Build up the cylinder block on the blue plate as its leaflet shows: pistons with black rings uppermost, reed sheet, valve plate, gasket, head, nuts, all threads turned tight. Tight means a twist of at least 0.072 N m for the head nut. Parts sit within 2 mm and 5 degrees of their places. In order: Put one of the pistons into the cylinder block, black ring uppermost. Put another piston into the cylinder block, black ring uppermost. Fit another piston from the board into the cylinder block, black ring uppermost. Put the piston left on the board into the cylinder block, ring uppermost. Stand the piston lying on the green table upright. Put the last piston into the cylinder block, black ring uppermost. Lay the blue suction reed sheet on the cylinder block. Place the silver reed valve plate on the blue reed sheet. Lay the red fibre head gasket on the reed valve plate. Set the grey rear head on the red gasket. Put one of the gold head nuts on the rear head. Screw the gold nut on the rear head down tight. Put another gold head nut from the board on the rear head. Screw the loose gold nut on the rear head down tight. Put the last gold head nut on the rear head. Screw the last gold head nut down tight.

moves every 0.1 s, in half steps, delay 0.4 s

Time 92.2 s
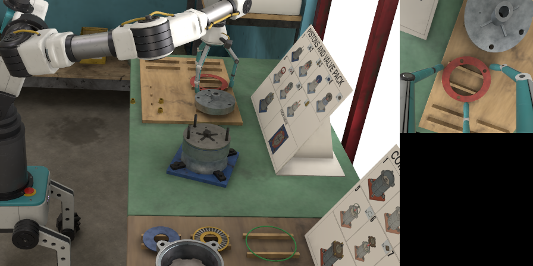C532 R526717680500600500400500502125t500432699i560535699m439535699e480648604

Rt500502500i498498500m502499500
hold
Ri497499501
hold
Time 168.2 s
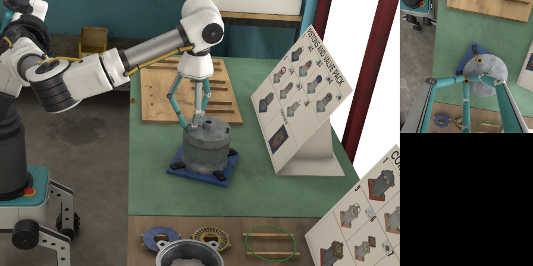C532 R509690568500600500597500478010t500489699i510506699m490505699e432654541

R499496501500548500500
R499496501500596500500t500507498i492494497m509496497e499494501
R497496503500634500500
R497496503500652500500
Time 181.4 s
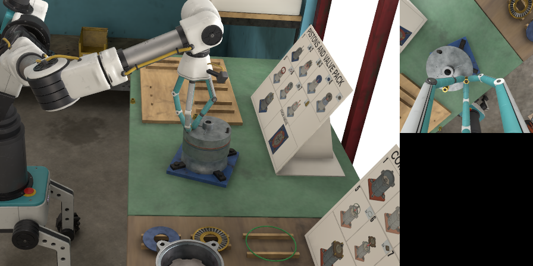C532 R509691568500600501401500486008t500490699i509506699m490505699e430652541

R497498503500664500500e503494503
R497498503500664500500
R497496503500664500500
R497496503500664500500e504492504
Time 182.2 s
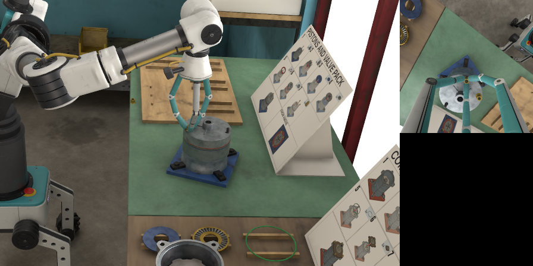C532 R509691568500600500516500599008t500490699i510506699m491505699e430651541

R497496503500504500500t500503499i497498499m503498499
R497496503500428500500t500499500i501500500m499500500e501498501
R497496500500372500500i501501500m499501500
R497496500500346500500t500499500i502501500m499501500
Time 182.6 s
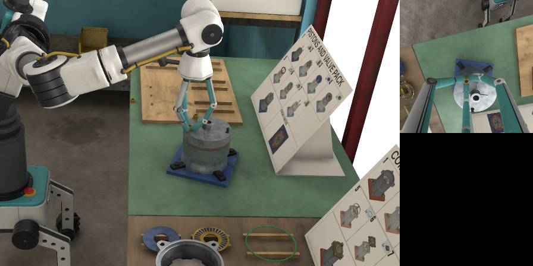C532 R509691568500600500570500571008t500490699i510505699m491505699e430651541

R499498501500336500500t500498500i502501500m499502500
R497498503500334500500t500497500i503501500m498502500e503506500
R497498503500332500500
R496496502500332500500i501500500m498501500
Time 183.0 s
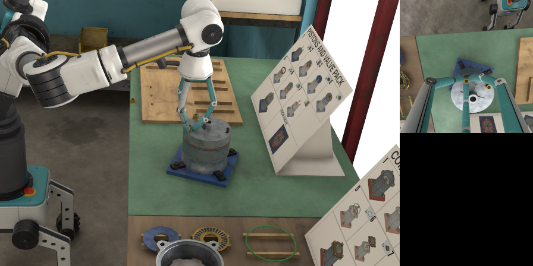C532 R509691568500600500529500596013t500487700i511507699m489506699e430651541

R496496502500332500500e503504500
R497498500500334500500t500499500
R499498501500334500500
R499498501500332500500
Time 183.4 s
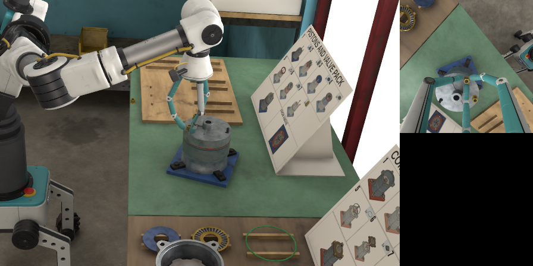C532 R509691568500600500434500575019t500485700i514508699m486508700e430652541

R499496501500332500500e504504501
R497496503501332499500
R497496503501332499500
R497496503501332499500e500500500
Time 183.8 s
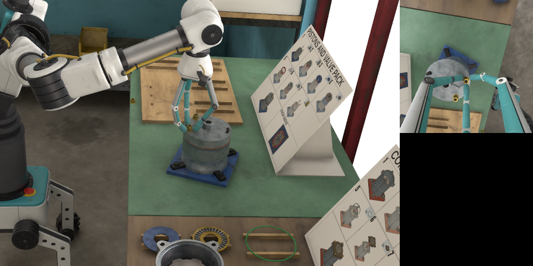C532 R509691568500600500400500507020t500484700i514508699m486508700e431652541

R497498500500332500500
R496496502500332500500
R497496503500332500500
R497498503500332500500
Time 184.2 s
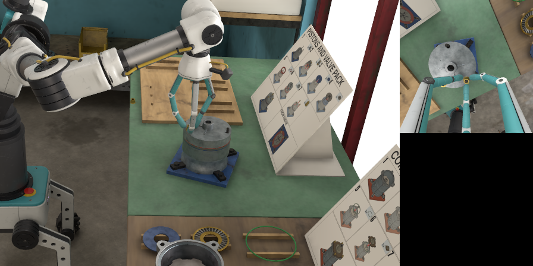C532 R509691568500600501442500419020t500484700i514508699m486508700e431653541

R499498501500334500500e504504501
R496496502500334500500t500503500i498499500m503499500
R499496501500332500500t500505500i496498500m504498500
R497496503500340500500t500505500i496498500m504497500e500502500
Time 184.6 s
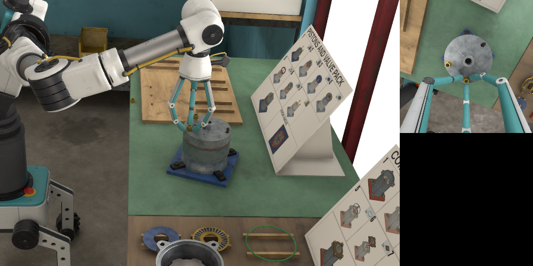C532 R509691568500600500528500404020t500484700i514508699m486508700e431653541

R499498501500382500500t500505500i496498500m504497500
R499496501500432500500t500500499i501500500m505497500
R497496503500470500500t500504498i497498498m504498498
R497498503t500508497i491494496m509496496
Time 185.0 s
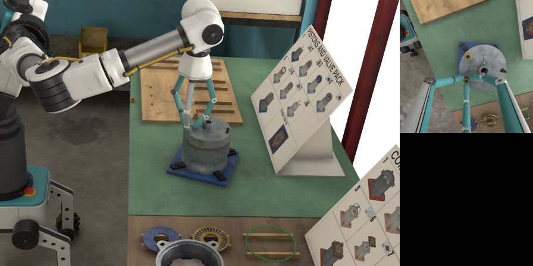C532 R509691568500600500587500451013t500487700i511507700m489506700e432654541

Rt500509497i490494496m509496495
Ri491495497m510496496
R499496501500508500500
R499496501500550500500i492494497m510495496
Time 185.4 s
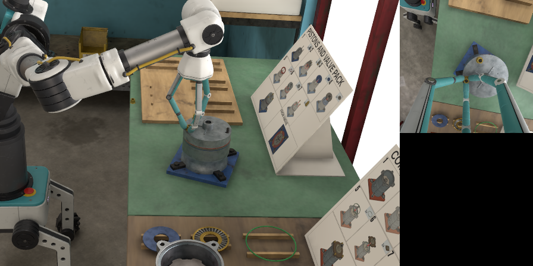C532 R509691568500600500598500479009t500489699i510506699m491505699e431653541

R499496501500600500500i491494497
R497496503500638500500t500508498e501498501
R497496503500658500500i490495496m510494496
R497496503499664499500t500509497i488494495m511493495
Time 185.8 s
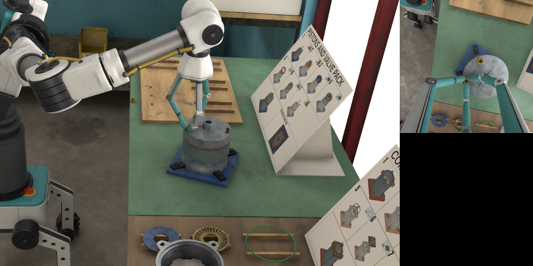C532 R509691568499600500595501468009t500489699i510505699m491505699e431653541

R499496501499666499500t500511496i487493495m513492495
R499496501499666499500e497496500
R499496501500668500500
R499496501500668500500m514493494
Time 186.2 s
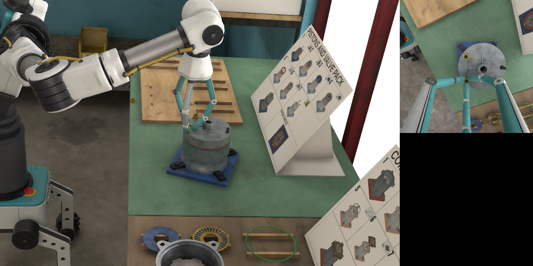C532 R509691568499600500540500409008t500489699i509505699m491505699e431653541

R499498501500668500500
R499498501499668499500e500500500
R497496500499668499500
R497496500499668499500
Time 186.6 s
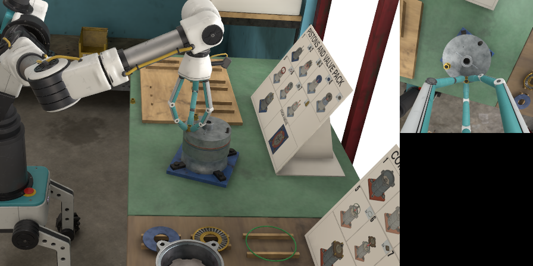C532 R509691568500600501454500411008t500490699i509506699m491505699e431653541

R497496500500668500500e497496500
R497498500500668500500
R496496502500668500500
R497496503500668500500
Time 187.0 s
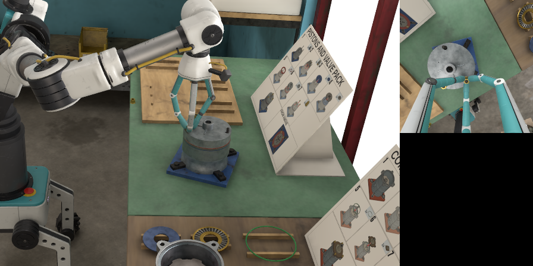C532 R509691568500600500402500481008t500490699i509506699m491505699e431653541

R497496503500668500500e501498501
R497496503500668500500
R496496502500668500500
R496496502500668500500e499494501
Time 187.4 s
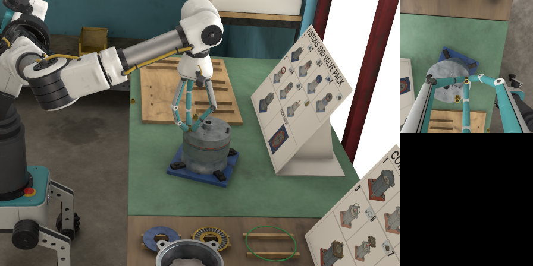C532 R509691568500600500424500565008t500490699i509506699m491505699e430652540

R496496502500662500500
R497496503499630501500
R497496503500586500500t500507498i491494496m510493496
R497496503500510500500t500502499i497498499m503498499
